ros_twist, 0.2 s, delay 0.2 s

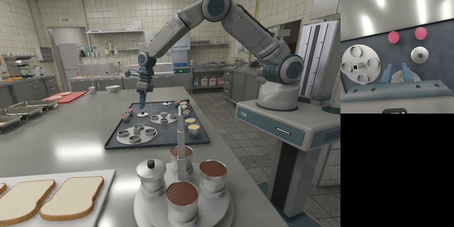R 617 -280 938, 20 -2 -98, -36 -93 -5, 26. Camera 728 522 1170, -29 -90 -33, -95 32 -5

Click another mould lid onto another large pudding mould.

twist: {linear: {x: -0.015, y: -0.126, z: -0.073}, angular: {x: -0.04, y: 0.09, z: -0.35}}
gripper: {position: 0.026}
